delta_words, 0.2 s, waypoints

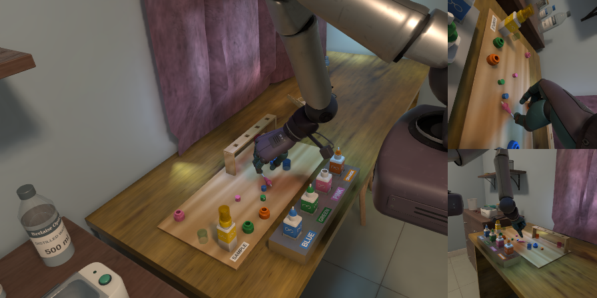R 67 573 776, -15 90 40, -94 0 -34, 11, tips 15 29 124, 15 66 125, 6 44 74, -10 40 66, -22 39 60. Base. Camera 635, -5 54 84, 100 9 0

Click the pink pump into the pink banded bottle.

R left 2 down 8 away 9 tipaway 4 cw 2 tipleft 2 close 1t500500500i500500500m500500500r500500500l501500501
